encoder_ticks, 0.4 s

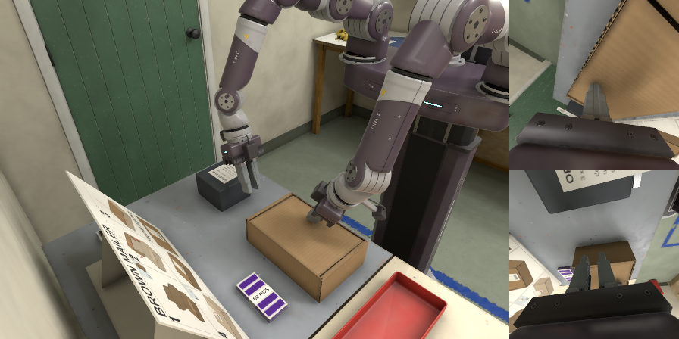R joints 9 67 -7 95 -136 -32 42, 516 -177 111, 6 37 -93, -100 2 -6, 18. L joints -10 67 3 92 -113 -35 59, 469 -7 90, -6 -53 -85, 93 28 -24, 0. Torso joints 839. Base. Camera 960 357 643, -54 -62 -57, -74 67 -3
2150,2812,1971,3130,504,1682,2527,18,1929,2812,2079,3093,764,1646,2722,0,839,0,0,2048

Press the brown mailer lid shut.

2234,2683,2170,3242,1180,1751,1700,27,1926,2758,2093,3150,787,1658,2707,0,839,0,0,2048
